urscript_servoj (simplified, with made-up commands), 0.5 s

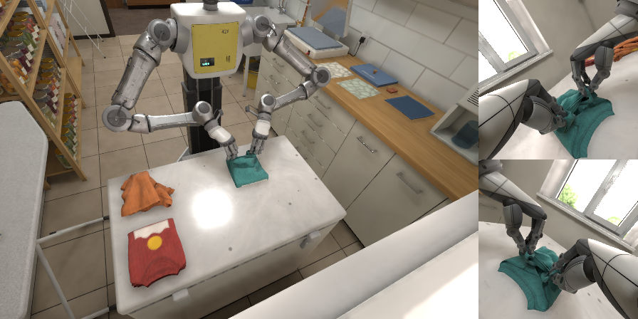R joints 38 48 -85 129 -20 -70 95, 503 -61 71, 34 21 -92, 89 24 38, 0, tips 19 51 132, 28 59 136, 7 60 137, -11 52 131. L joints 44 51 -86 126 -16 -52 91, 515 42 73, 27 -28 -92, -81 46 -38, 0, tips 17 -43 135, 26 -56 136, 6 -52 136, -11 -51 131. Torso joints 785. Base. Camera 1129 -381 829, -58 33 -74, 41 91 9
right: servoj([0.6711, 0.8370, -1.4852, 2.2554, -0.3506, -1.2141, 1.6503])
right: rq_move(255)
right: set_thumb([0.019, 0.051, 0.132])
right: set_index([0.028, 0.059, 0.136])
right: set_middle([0.007, 0.060, 0.137])
right: set_ring([-0.011, 0.052, 0.131])
left: servoj([0.7593, 0.8972, -1.5045, 2.1933, -0.2835, -0.9031, 1.5803])
left: rq_move(255)
left: set_thumb([0.017, -0.043, 0.135])
left: set_index([0.026, -0.056, 0.136])
left: set_middle([0.006, -0.052, 0.136])
left: set_ring([-0.011, -0.051, 0.131])
set_torso([0.785])
set_base([0.000, 0.000, 0.0000])

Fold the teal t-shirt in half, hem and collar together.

right: servoj([0.5765, 0.8187, -1.4909, 2.1768, -0.5941, -1.1604, 1.7230])
right: rq_move(254)
right: set_thumb([0.020, 0.068, 0.124])
right: set_index([0.022, 0.043, 0.130])
right: set_middle([0.006, 0.049, 0.132])
left: servoj([0.6063, 0.8724, -1.4400, 2.1191, -0.5482, -0.8350, 1.6573])
left: set_thumb([0.024, -0.090, 0.107])
left: set_index([0.018, -0.028, 0.122])
left: set_middle([0.005, -0.037, 0.127])
left: set_ring([-0.011, -0.052, 0.132])
